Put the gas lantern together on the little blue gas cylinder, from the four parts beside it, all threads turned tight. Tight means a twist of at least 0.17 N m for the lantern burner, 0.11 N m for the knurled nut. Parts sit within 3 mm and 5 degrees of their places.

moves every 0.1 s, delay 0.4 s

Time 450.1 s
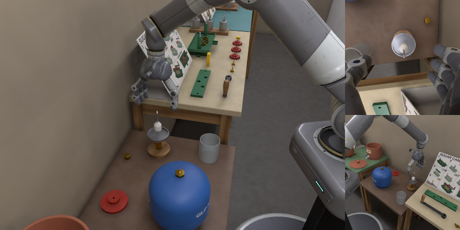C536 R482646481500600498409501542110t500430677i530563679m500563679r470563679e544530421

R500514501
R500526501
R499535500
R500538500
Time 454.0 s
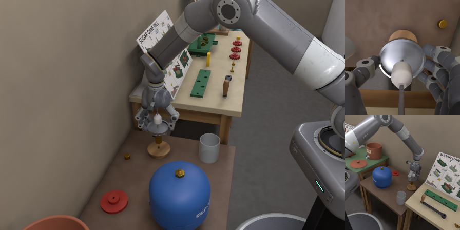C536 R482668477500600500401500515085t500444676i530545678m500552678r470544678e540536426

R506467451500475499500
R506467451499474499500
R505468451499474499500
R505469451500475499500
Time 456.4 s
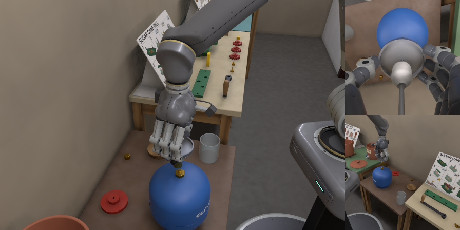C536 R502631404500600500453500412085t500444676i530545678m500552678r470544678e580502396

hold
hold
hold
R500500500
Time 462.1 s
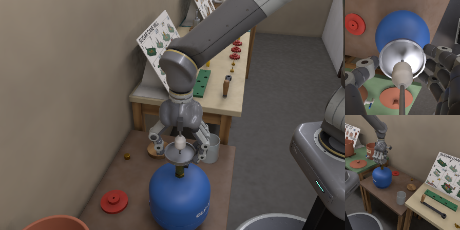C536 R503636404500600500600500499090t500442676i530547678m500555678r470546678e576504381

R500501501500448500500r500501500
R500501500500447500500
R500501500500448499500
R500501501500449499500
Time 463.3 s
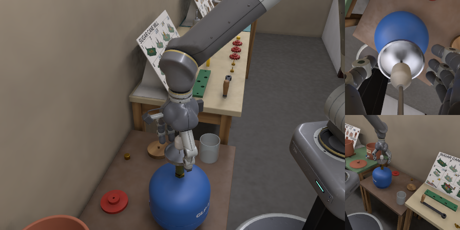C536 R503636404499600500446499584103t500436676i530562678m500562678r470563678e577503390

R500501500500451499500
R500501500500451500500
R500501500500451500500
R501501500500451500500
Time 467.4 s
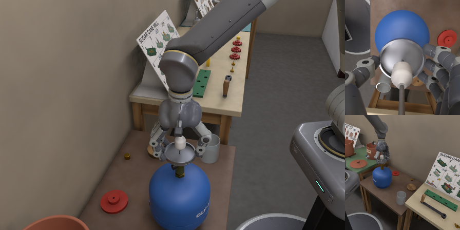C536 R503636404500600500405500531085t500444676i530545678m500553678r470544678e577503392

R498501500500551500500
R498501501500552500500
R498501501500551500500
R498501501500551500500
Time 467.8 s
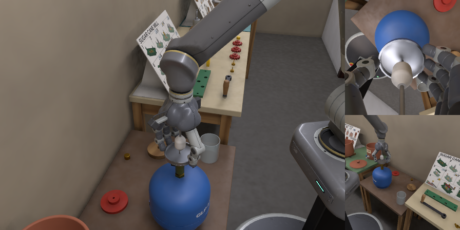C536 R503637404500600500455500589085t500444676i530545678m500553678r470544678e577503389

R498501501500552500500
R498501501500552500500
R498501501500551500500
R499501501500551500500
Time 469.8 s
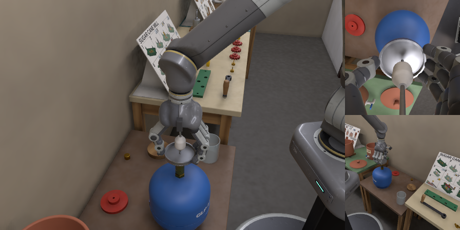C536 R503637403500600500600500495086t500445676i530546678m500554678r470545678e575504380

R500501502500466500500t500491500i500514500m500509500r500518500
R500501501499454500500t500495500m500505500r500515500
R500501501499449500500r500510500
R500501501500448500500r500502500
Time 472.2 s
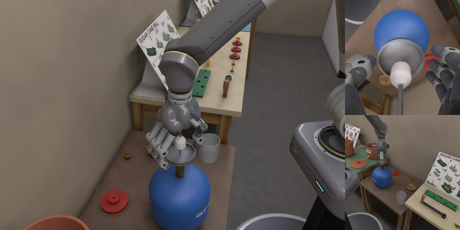C536 R503637404500600500426500433103t500436676i530562678m500562678r470562678e577503396

R501501500500450500500
R501501500500451500500
R501501501500451500500
R501501501500455500500
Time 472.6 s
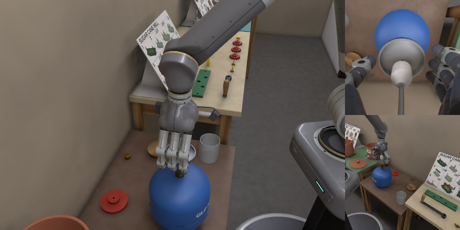C536 R503637404500600500493500400103t500436676i530562678m500562678r470562678e578503398

R500501501499473500500
R500501500499491500500
hold
R500501500500500500500
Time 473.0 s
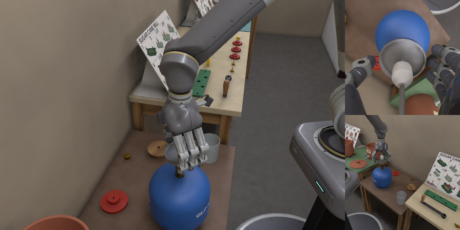C536 R503637404500600501562500421103t500436676i530562678m500562678r470562678e578503400

hold
Rt500506500i500496500m500496500r500496500
Rt500513500i500489500m500489500r500489500
R501501500500501500500i500489500m500489500r500489500
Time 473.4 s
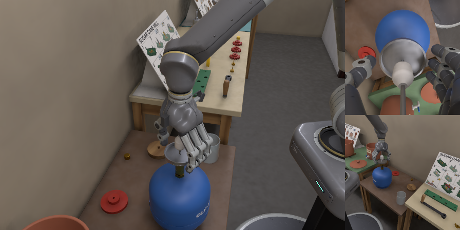C536 R503637404500600500573500432103t500436676i530562678m500562678r470562678e578503400

R501501500500503500500i500488500m500489500r500488500
R500501500500505500500t500493500i500495500m500500499r500495500
R500501500500511500500t500499500i500501500m500498500r500501500
R500501501500520500500t500505500i500500499m500496500r500500499
R500501500500534500500t500511500i500498500m500493500r500498500
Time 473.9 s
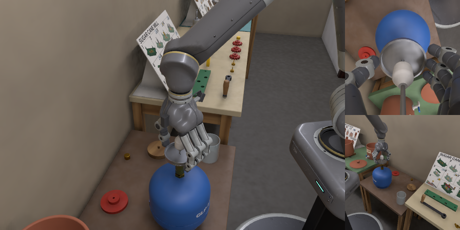C536 R503637404500600500573500431087t500445676i530552678m500555678r470552678e578503400

R500501500500545500500
R500501500499549500500t500513499i500493500m500488499r500493500
R499501499500549500500i500493499m500487499
R499501499500550500500m500487499r500494499
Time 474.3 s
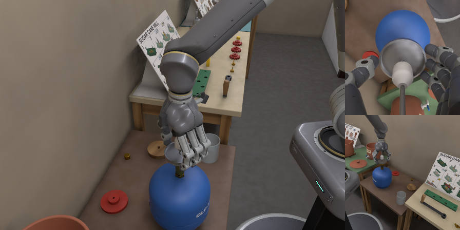C536 R503637404500600500554500416088t500444676i530549678m500555678r470549678e578503399

R499501499500550500500r500496499
R499501500500549500500t500514499
R499501500500550501500r500498500
R499501500500552501500
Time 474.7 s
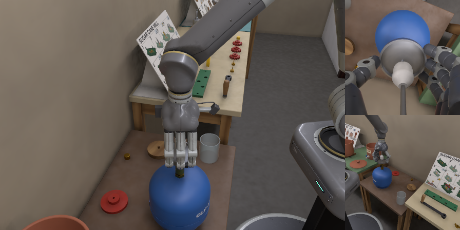C536 R503637404500600500483500401086t500445676i530546678m500554678r470545678e577503397

R499501500500552500500
R498501500500552500500
R498501500500551500500
R498501500500551500500
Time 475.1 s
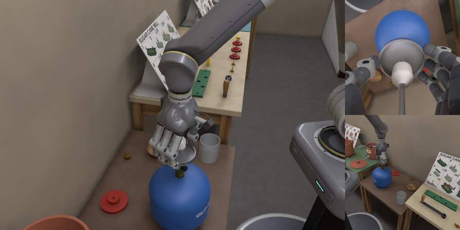C536 R503637404500600500419500441086t500445676i530545678m500553678r470544678e577503395

R498501500500552500500
R498501500501552500500
R498501500501551500500
R498501500500551500500
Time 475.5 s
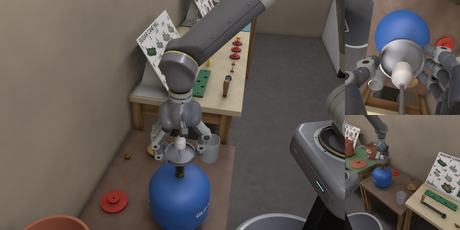C536 R503637404500600500401500516086t500444676i530545678m500553678r470544678e577503393

R498501501500552500500
R498501501500552500500
R498501501500551500500
R498501501500551500500
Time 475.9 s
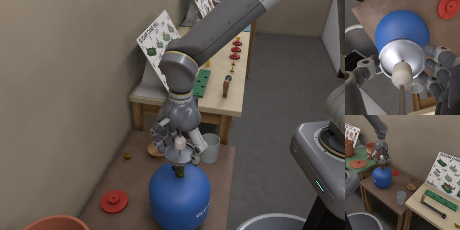C536 R503637404500600500441500581086t500445676i530545678m500553678r470544678e577503390

R498501501500552500500
R499501501500552500500
R499501501500552500500
R499501501500552499500
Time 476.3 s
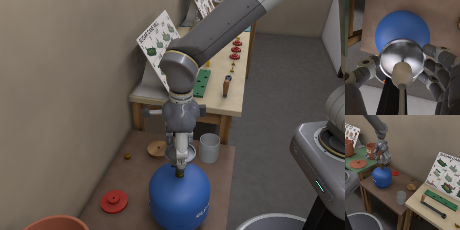C536 R503637404500600500516500599086t500445676i530545678m500553678r470544678e576503387

R499501501500551499500
R499501501500551500500
R499501501500540500500
R499501501500519500500
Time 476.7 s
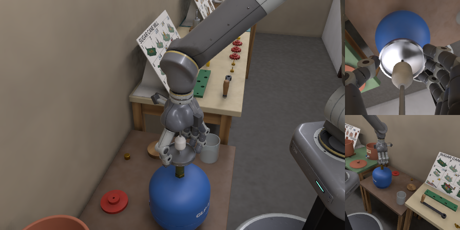C536 R503637404500600500582500557086t500445676i530545678m500553678r470544678e576504383

R500501501500505500500
hold
hold
Rt500507500i500498500m500494500r500498500
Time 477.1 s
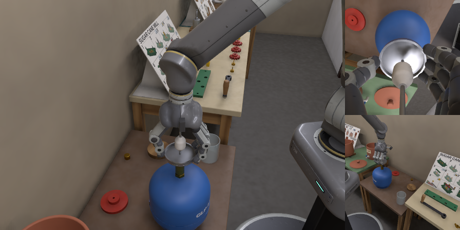C536 R503637404500600500600500496086t500445676i530546678m500554678r470545678e575504380

R500501501500499500500t500499500i500499500m500499500r500499500
R500501501500498500500t500498500i500501500m500501500r500502500
R500501501500497500500t500497500i500503500m500503500r500503500
R500501501500490500500t500497500i500504500m500504500r500505500
R500501501500480500500t500493500i500512500m500508500r500513500
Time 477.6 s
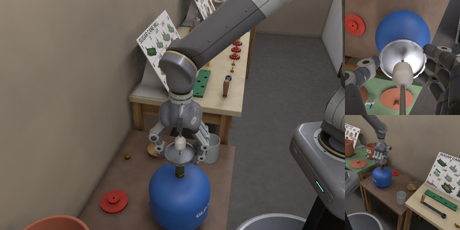C536 R503637404500600500600500495087t500444676i530546678m500555678r470545678e575504380

R500501501499466499500t500493500i500514500r500516500
R500501501499454499500t500495500m500503500r500511500
R500501501500449500500i500505500
R500501501500448500500
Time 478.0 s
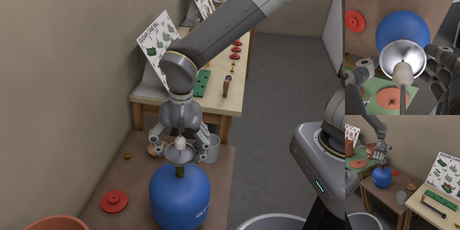C536 R503637404500600501599500511096t500440676i530552678m500559678r470551678e576504381

R500501501499447500500
R499501501499447500500
R500501501500448500500
R500501500500448500500
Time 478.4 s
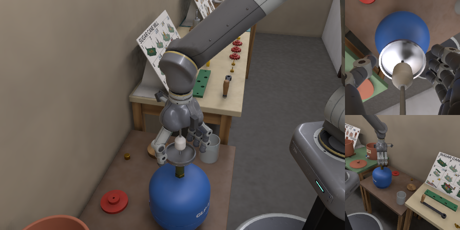C536 R503637404500600501567500575104t500436676i530562678m500563678r470562678e576504385

R500501500500448499500
R499501500500448499500
R499501500499447500500
R500501500499447500500
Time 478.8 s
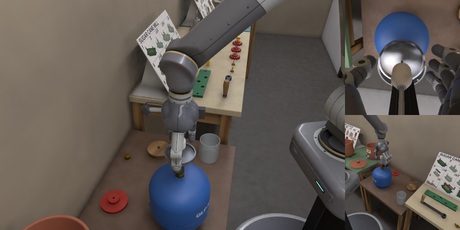C536 R503637404499600500493500600104t500436676i530562678m500563678r470562678e577503388

R500501500500448499500
R500501500500448499500
R500501500500448500500
R500501500500449500500
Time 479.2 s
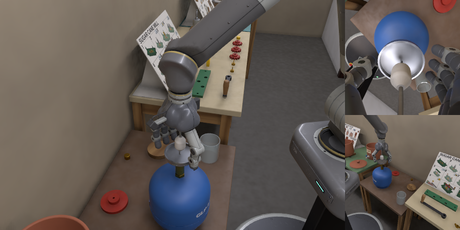C536 R503637404499600500424500565104t500436676i530562678m500563678r470562678e577503391

R500501500500450499500
R500501500500450499500
R501501500500450500500
R501501499500450500500
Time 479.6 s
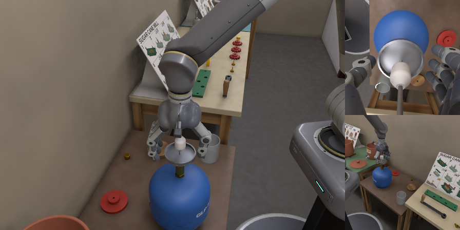C536 R503637404499600500400499493104t500436676i530562678m500563678r470562678e577503393

R501501499500450500500
R500501500500450500500
R501501500500450500500
R501501500500450500500
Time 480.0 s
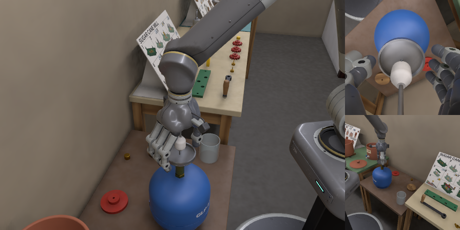C536 R503637404500600500432500426104t500436676i530562678m500563678r470562678e577503396

R501501501500450500500
R501501501500450500500
R501501501500450500500
R501501501500455500500
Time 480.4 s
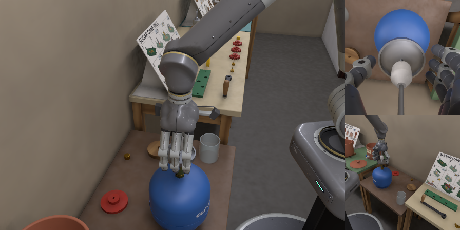C536 R503637403500600500502500400104t500436676i530562678m500563678r470562678e578503398

R500501500500473500500
R500501500
hold
hold
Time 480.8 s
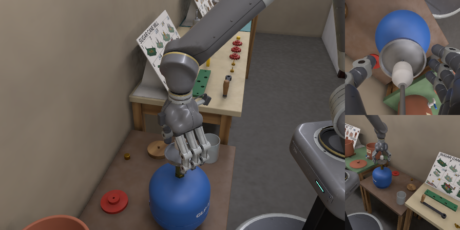C536 R503637404500600500568500427104t500436676i530562678m500563678r470562678e578503400

Rt500507500i500495500m500495500r500495500
R500501500500501500500t500514500i500488500m500488500r500488500
R500501500500502500500t500512500i500488500m500488500r500488500
R500501500499504500500i500488500m500488500r500488500
R501501500499510500500t500495500i500501500m500499500r500501500
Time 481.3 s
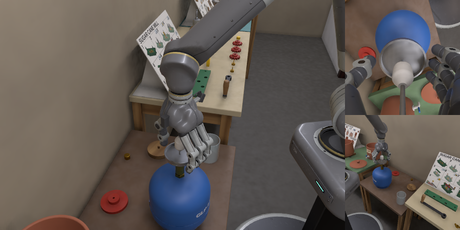C536 R503637404500600500573500432101t500437676i530561678m500562678r470561678e578503401

R500501500500519500500t500501500i500501500m500497500r500501500
R500501500500532499500t500507500i500499500m500495500r500499500
R500501501500543500500t500510500i500496500m500493500r500496500
R500501500500548500500t500512499i500492499m500489499r500492499
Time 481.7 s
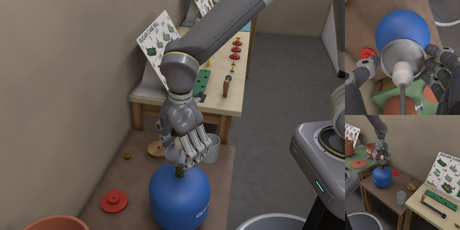C536 R503637403500600500567500426087t500444676i530548678m500554678r470548678e578503400

R500501499500550500500t500512498i500493499m500487499r500493499
R499501500500550500500i500493499m500487499r500494499
R500501500500551500500t500513499r500496500
R499501500500551500500i500495500r500497500
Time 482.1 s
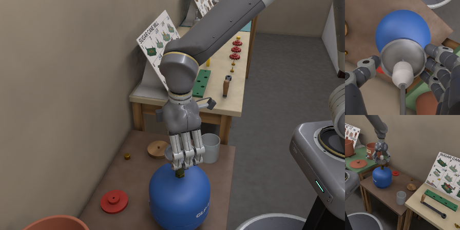C536 R503637404500600500514500401086t500445676i530547678m500554678r470546678e577503399

R499501500500551500500
R499501500500551500500
R499501499500551500500
R499501499500552500500
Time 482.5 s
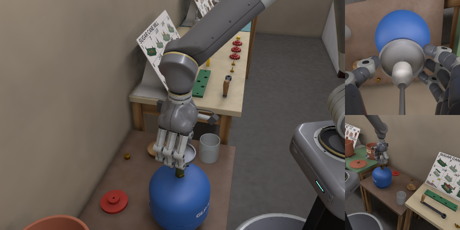C536 R503637404500600500440500420085t500445676i530546678m500553678r470544678e577503396

R499501500500552500500
R499501500500551500500
R498501500500551500500
R498501500500551500500
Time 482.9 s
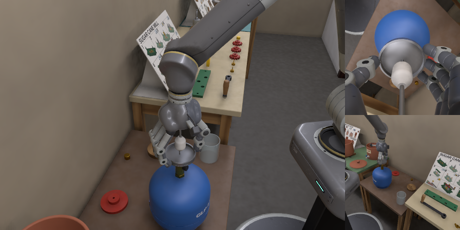C536 R503637404500600500401500487085t500444676i530545678m500553678r470544678e577503394

R498501500500551500500
R498501500500551500500
R498501500500551500500
R498501500500551500500
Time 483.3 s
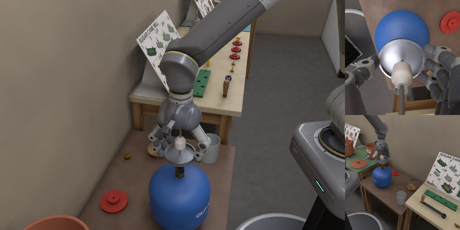C536 R503637404500600500421500561085t500444676i530545678m500553678r470544678e577503391

R498501500500551500500
R498501500500551500500
R498501501500552500500
R498501501500551500500
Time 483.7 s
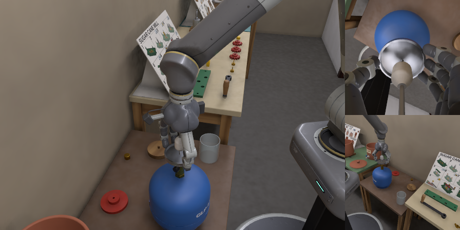C536 R503637404500600500487500599085t500444676i530545678m500553678r470544678e576503388

R498501501500551500500
R498501501500551500500
R499501501500552500500
R499501501500552500500
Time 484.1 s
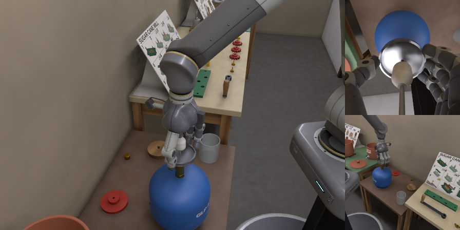C536 R503637404500600500561500579085t500444676i530545678m500553678r470544678e576504385

R499501501500539500500
R499501501500518500500
hold
R499501502500500500500
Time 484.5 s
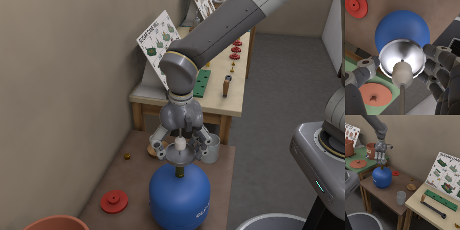C536 R503637403500600500599500511085t500445676i530546678m500553678r470544678e575504381

hold
R500500500500500500500
hold
hold
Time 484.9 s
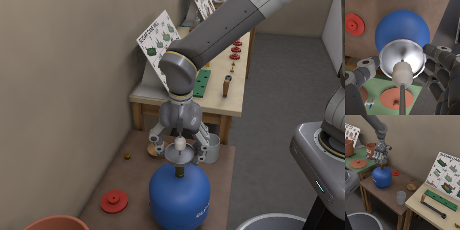C536 R503637403500600500600500495085t500445676i530546678m500553678r470544678e575505380

hold
R500501501500499500500t500508500i500497500m500492500r500498500
R500501502t500501500i500499500m500499500r500499500
R500501502500498500500t500499500i500501500m500501500r500501500
R499501502500497500500t500498500i500503500m500502500r500503500
R499501501500490500500t500497500i500504500m500503500r500504500
R500501501500481500500t500494500i500509500m500506500r500509500
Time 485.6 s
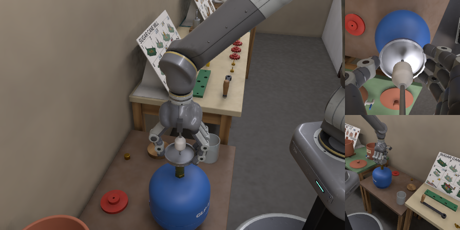C536 R503637403500600500600500495086t500444676i530546678m500554678r470545678e575505380

R500501501500466500500t500491500i500514500m500510500r500518500
R500501501500453499500t500495500i500511500m500506500r500514500
R500501501499448499500m500501500r500507500
R500501501499448500500
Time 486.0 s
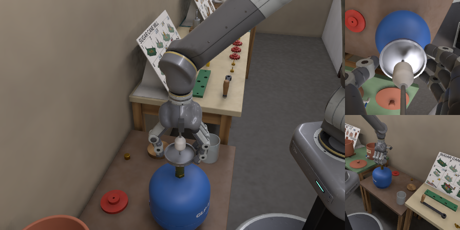C536 R503637404500600501599500511094t500441676i530551678m500558678r470549678e575504381

R500501501500448500500
R500501501500447500500
R499501500499447499500t500499500
R500501501500447499500
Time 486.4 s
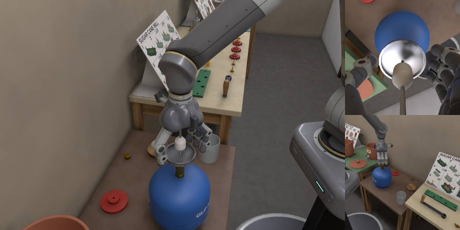C536 R503637404500600500566500575103t500436676i530561678m500563678r470562678e576504385

R499501500500447500500
R500501500499448500500
R500501500499449499500
R500501500500449499500
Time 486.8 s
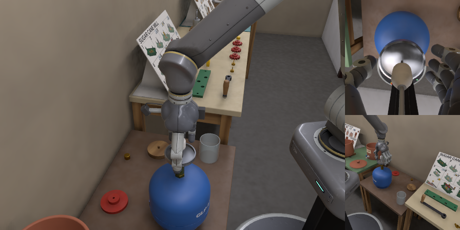C536 R503637404500600501492499600103t500436676i530562678m500562678r470562678e576504388

R500501500500449500500
R500501500500450500500
R500501500500450500500
R500501500500450499500
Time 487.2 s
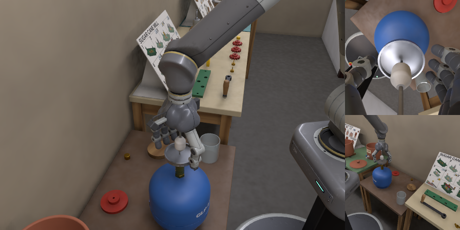C536 R503637404500600500424500565104t500436676i530562678m500562678r470562678e576503391

R500501499500450499500
R500501499500450500500
R500501500500450500500
R501501500500450499500
